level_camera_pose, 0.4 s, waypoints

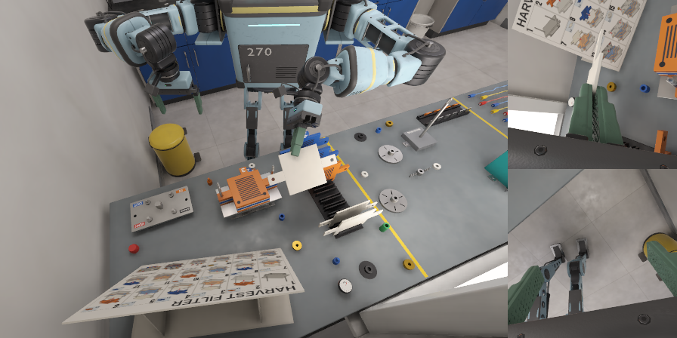R -249 487 580, 0 100 0, -100 0 5, 110. L 91 473 386, -25 54 -80, -21 78 59, 3. Base. Camera 726, -3 82 57, 100 4 0
R438622395500600500400500505110 L523618346475554420479578559003 B500500500

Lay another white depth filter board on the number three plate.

L489633355481518403493598519000
